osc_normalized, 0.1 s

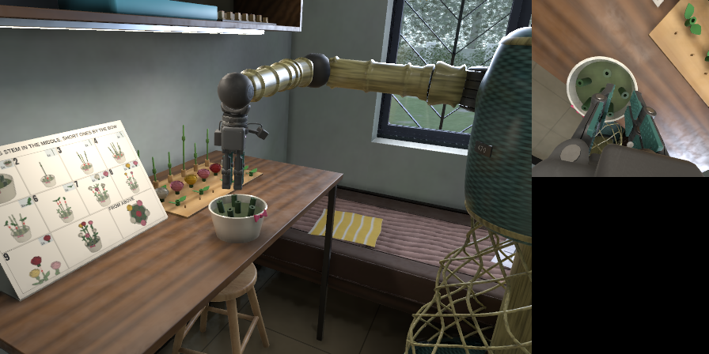R 810 -102 136, 3 -2 -100, -15 -99 1, 30. Camera 839 856 493, -11 -93 -34, -99 11 2

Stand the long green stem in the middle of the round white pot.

[0.023, -0.139, 0.025, -0.012, -0.035, -0.029, 0.47]
